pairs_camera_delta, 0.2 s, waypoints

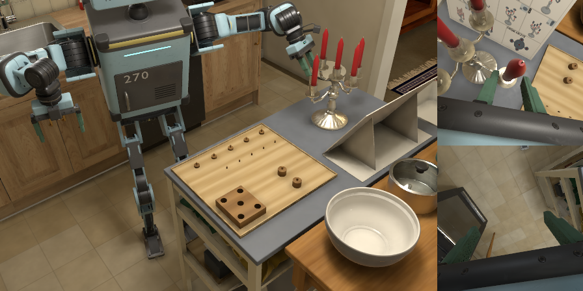R -483 -40 1330, 4 78 63, 93 -26 26, 110. L 346 -280 1603, 47 85 25, -62 51 -59, 38. Base. Camera 1077, -4 -78 -63

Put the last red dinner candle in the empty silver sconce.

R: position x=+0 y=+0 z=+0 | L: position x=-13 y=-13 z=-3 rotation rx=+4.6 ry=-3.9 rz=+4.5 | base forward=+0 left=+0 turn_left=+0.0
